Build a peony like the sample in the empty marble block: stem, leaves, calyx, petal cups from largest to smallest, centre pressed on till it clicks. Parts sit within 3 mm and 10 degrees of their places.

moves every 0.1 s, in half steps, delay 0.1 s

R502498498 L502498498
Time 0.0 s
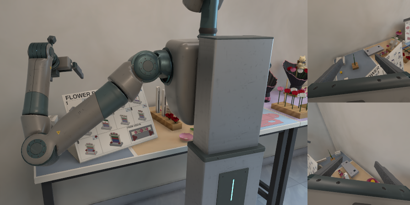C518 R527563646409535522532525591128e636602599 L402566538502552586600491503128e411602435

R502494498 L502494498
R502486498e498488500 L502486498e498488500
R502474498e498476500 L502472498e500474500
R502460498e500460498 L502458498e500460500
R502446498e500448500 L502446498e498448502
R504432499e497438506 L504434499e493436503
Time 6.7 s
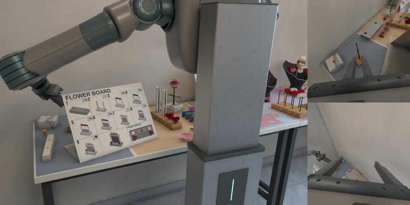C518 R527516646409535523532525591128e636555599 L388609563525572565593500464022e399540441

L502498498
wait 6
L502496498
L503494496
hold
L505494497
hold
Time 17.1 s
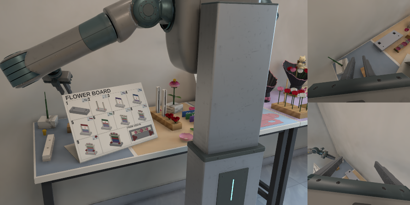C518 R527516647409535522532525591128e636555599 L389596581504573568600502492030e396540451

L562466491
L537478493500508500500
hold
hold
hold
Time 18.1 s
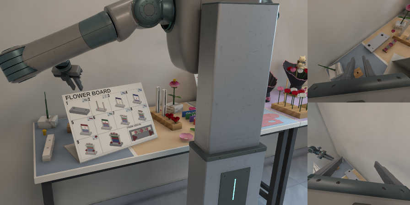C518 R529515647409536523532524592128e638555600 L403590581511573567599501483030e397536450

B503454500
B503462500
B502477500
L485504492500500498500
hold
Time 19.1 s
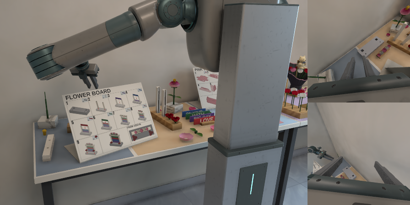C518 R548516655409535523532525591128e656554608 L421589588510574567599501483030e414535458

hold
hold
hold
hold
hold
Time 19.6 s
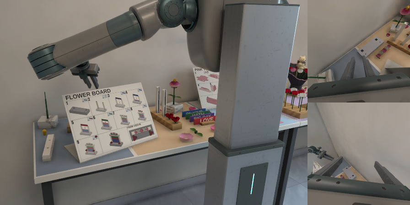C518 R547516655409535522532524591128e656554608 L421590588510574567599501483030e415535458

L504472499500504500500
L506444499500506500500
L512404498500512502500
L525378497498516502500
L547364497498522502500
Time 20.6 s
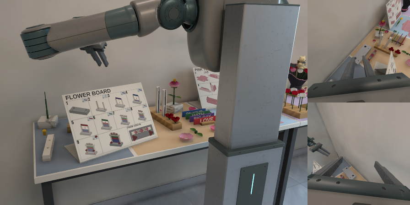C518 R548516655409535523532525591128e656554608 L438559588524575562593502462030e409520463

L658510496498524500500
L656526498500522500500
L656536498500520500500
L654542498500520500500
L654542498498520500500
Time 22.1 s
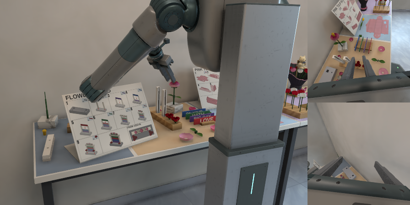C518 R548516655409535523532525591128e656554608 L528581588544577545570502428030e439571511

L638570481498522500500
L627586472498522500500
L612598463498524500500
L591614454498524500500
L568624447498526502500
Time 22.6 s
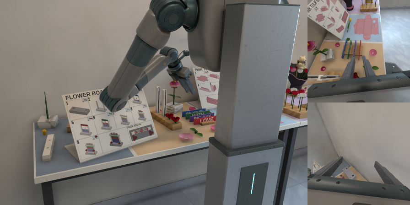C518 R548516655409535522532525591128e656554608 L553597584550578537558501419030e457583517

L545632442500524502500
L523634439500524500500
L505624440500520500500
L491608446498516500500
L488582458498512500500
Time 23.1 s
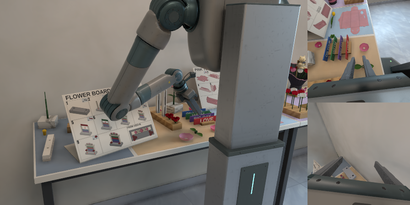C518 R548516655409535522532525591128e656554608 L561622574555579528545500411030e460588504

L488558470
L493534481500504500500
hold
hold
hold
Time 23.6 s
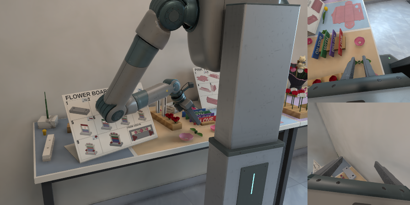C518 R548516655409535522532525591128e656554608 L559632569556579525541500409030e457588498

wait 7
L498500498
hold
hold
L498500498
hold
hold
L502514500
L504528503
L507544505
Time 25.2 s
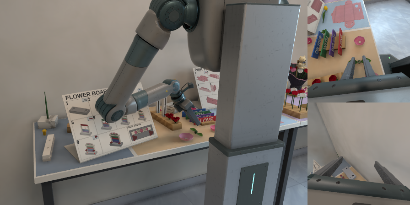C518 R548516655409535522532525591128e656554608 L559633569556579525541500409030e456588497

L507550505
L504548503
L502540502500500500497
L500526500
L500516500500500500497
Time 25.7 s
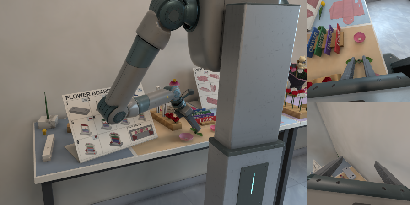C518 R548516655409535522532525591128e656554608 L560642570556579525541500409027e459589496

hold
L500502498500500500497
L500502498
L500502498500500500497
hold
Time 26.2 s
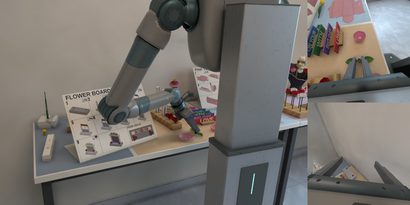C518 R548516655409535522532525591128e656554608 L560643570556579525541500409021e459589496

L500500498500500500497
hold
L500500498500500500497
L500496498
L500476500
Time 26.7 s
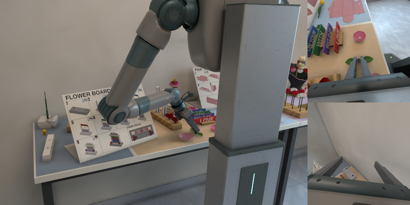C518 R548516655409535522532525591128e656554608 L560644570556579525541500409015e459589496

L502450502
L508412515500494500500e497494532
L515386524500490500500
L519368535500484500500
L522360542502482500500
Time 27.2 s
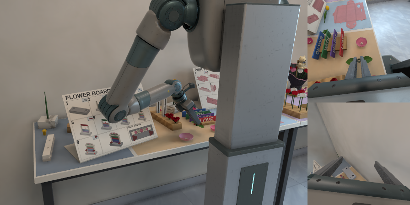C518 R548516655409535522532525591128e656554608 L561630573555579526544500410014e459589499

L522358546500480500500
L520356547500480500500
L510356546500480500500
L494356546502478500500
L470360542502476500500
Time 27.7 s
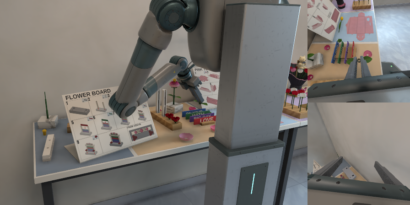C518 R548516655409535522532525591128e656554608 L565603582551579534555500417014e467589515

L442368538500474500500
L413386532500474500497
L387406526500474500500
L368430518500476500500
L359448512500478500500
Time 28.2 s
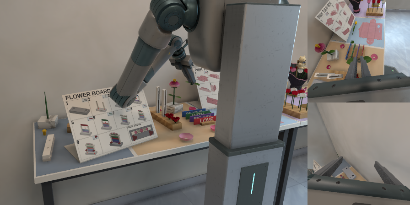C518 R548516655409535522532525591128e656554608 L551580589545579542569500427013e466583529

L351460509500480500500
L350468507500480500500
L348470505500480502500
L348470501502480502500
L348468501502480502500e407450414
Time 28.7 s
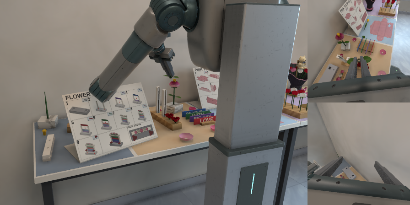C518 R548516655409535522532525591128e656554608 L521572591539579547578499438013e446574520

L348468501502480500500
L348468503500480500500
L348470503500478500500
L348470503500478500500
L348470503500480500500
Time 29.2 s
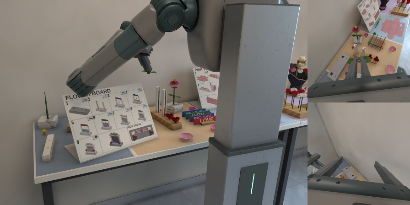C518 R548516655409535522532525591128e656554608 L491567592532579553586499449013e428563503

L348470503502480502500
L348470503502480502500
L350470503502480502500
L350468503500480500500e471450447
L350468503500480500500
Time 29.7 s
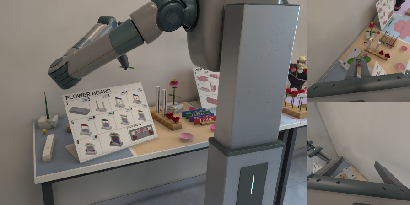C518 R548516655409535522532525591128e656554608 L461561593524579557592500461013e418550487

L348470503500480500500
L348472503500478502500
L348474501502478502500
L347482498502476502500
L348494492502474502500e493480477
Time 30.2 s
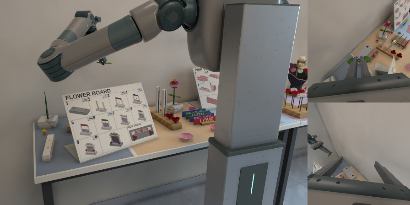C518 R548516655409535522532525591128e656554608 L431556593516579559597499474013e414541478

L352518487500470502500
L363544481500468502500
L389578472500464502500
L416604464500464502500
L454624457500466502500e540562447
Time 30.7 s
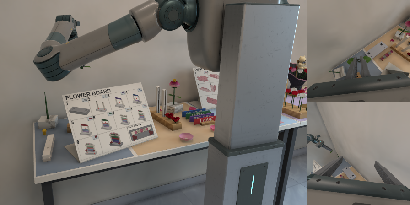C518 R548516655409535522532525591128e656554608 L404563591504579561600499494013e413539471

L484632455500470502500e550574449
L508624461500476502500
L519606466500480502500
L520580475500486502500
L519556480500490500500
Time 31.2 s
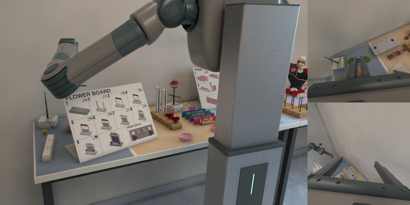C518 R548516655409535522532525591128e656554608 L401587583493579561599500512013e422551461

L514532488
hold
hold
hold
hold
hold
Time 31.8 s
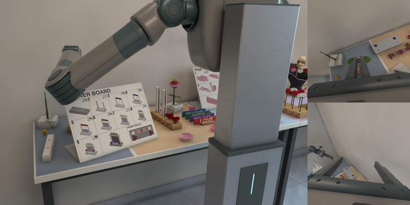C518 R548516655409535522532525591128e656554608 L403593581491579561599500515013e426556458

hold
L502496498
L504496499
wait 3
R502500498 L502498498
R502508498e498510502 L502508498e501514504
R502526498e498528502 L502524498e501530504
R502544498e498546500 L502544498e501548504
R502556498e498556498 L502554498e502556502
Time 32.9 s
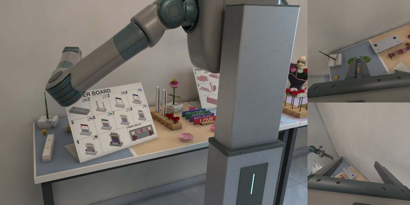C518 R548518655409535522532524591128e656556608 L403595581491579561599500515013e426557459

R502558498e498558498 L502556498e502558502
R502548498e497552504 L502548498e497554504
R505530497e497536504 L502530498
hold
hold
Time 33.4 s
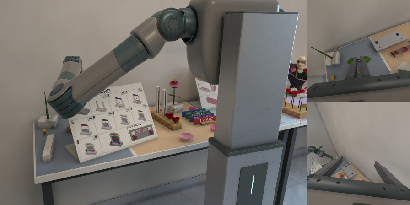C518 R548528655409535522532525591128e656566608 L403605581491579561599500515013e426568458

R502500498
R502500498
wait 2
L498476498
L492454499
L470430500
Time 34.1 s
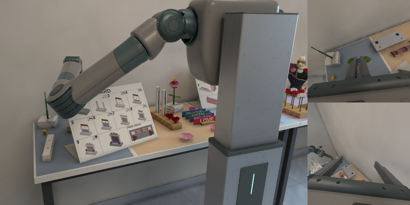C518 R548528655409535522532525591128e656567608 L403604581491579561599500515013e426568459

L443424502
L411438503
L384458504
L368476505
L362484505
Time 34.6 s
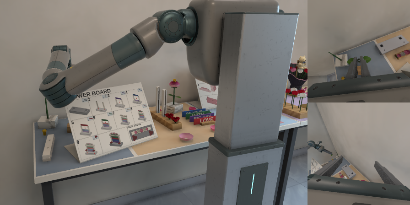C518 R548528655409535522532525591128e656567608 L388593582491579561599500515013e420560461

L362486505e476476555
L366488503e479480562
L378490503e483484564
L396492503
L423494501
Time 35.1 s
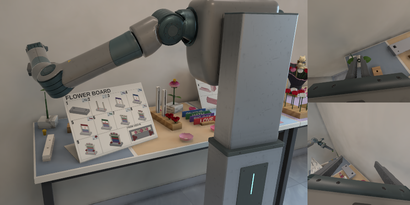C518 R547528655409535523532525591128e656567608 L361591583492579561599499515013e415554472

L447494501
L470494500
hold
hold
hold
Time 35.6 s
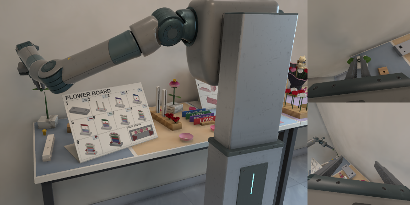C518 R548528655409535522532525591128e656567608 L352591584491579561599500515013e413552478

hold
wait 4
L503500521
L504500541
L505502551
L505500547
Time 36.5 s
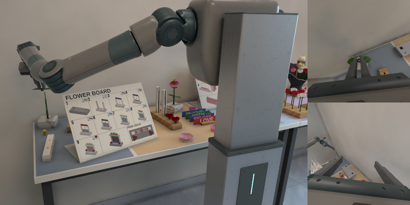C518 R548528655409535523532524591128e656567608 L352591587491579561599500515013e413552481

L506504529
L504508513502500502500
L504518503
L502528500
L502542500
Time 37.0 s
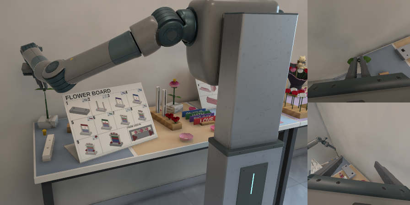C518 R548528655409535522532525591128e656567608 L353593592490579561599500515013e413553487

L502554500
L502554498
L502548498
L503540496
L503534496e512520516
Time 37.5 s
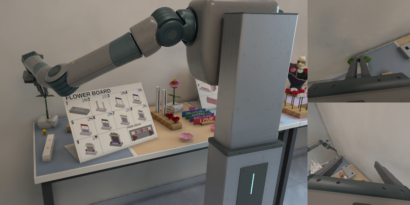C518 R548528655409535522532525591128e656567608 L352603593490579561599500515013e415557487

L503522496e508514513
hold
L502502500
hold
hold
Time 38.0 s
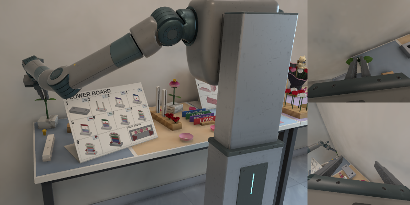C518 R547528655409535522532525591128e656567608 L352608592490579561599500515014e416559488

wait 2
L502518498500500500507
L502538498
L502554498
L502558498
L502550498
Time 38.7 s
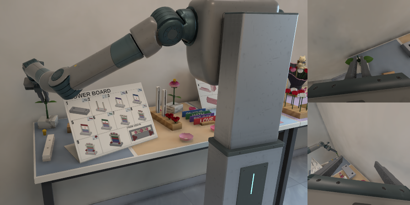C518 R548528655409535522532525591128e656567608 L352612593491579561599500515015e417561489

L504540499
L502522498
L502510498
hold
hold
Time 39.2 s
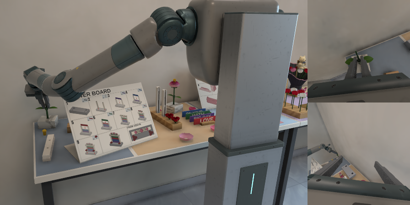C518 R548528655409535522532525591128e656567608 L352620593490579561599500515015e419564491

hold
L502496498500500500516
hold
hold
hold
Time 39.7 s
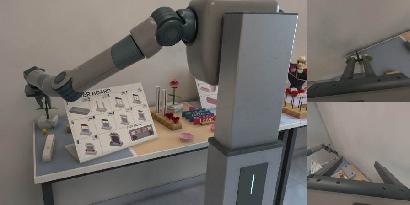C518 R548528655409535522532525591128e656567608 L352620593490579561599500515031e419564491

hold
hold
hold
Le494490501
Le485476494
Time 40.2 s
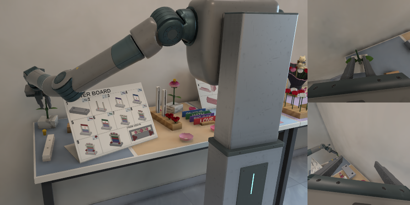C518 R548528655409535522532525591128e656567608 L352620593490579561599500515031e419564491

Le478462487
Le474454486
Le473450488
Le475450492
Le479452495
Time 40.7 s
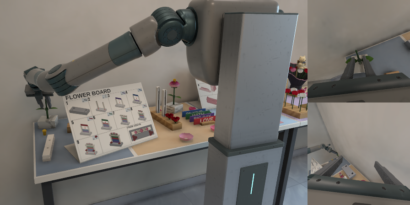C518 R548528655409535522532525591128e656567608 L352620593490579561599500515031e415557488

Le480454499
Le482456501
Le483456504
Le485458506
Le487460506
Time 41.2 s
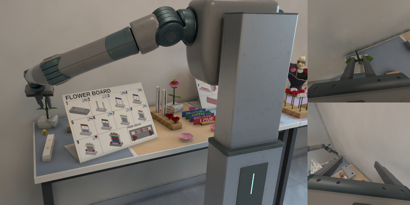C518 R548528655409535522532525591128e656567608 L352620593490579561599500515031e411547486

Le486462510
L501496496e488464510
Le490466513
Le492468511
Le492470515
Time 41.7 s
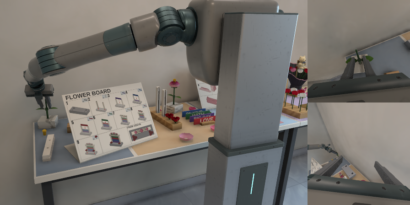C518 R548528655409535522532525591128e656567608 L352620593490579561599500515031e408539487

Le494470513
Le494472517
Le494472517
Le495472518
Le495472520
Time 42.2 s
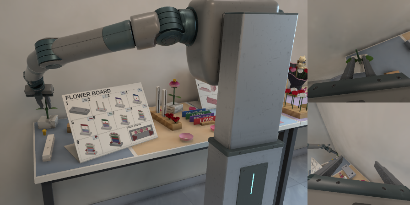C518 R548528655409535522532525591128e656567608 L352620593491579561599500515031e406533489

hold
Le497476520
Le497478520
Le497474524
L502496498
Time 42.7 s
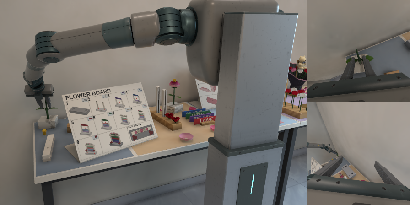C518 R548528655409535522532525591128e656567608 L352620593491579561599500515031e405527491

hold
hold
hold
hold
L507486479
L512470459500500500526
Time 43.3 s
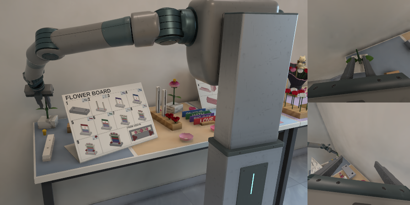C518 R548528655409535522532525591128e656567608 L352620592491579561599500515031e405525492

L514446445e493454438
L514420447500504500500
L517394464500508500500
L525376483498512500500
L550384501498516500500
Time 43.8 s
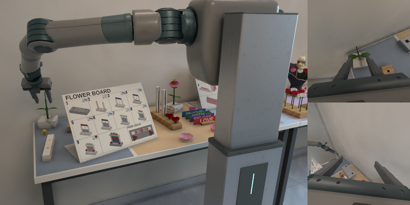C518 R548528655409535522532524591128e656567608 L354607584492579561599501513057e404517481

L581402514498518500500
L614436520498518500500
L636460525498516502500
L647478529498516502500
L653486530498516500500
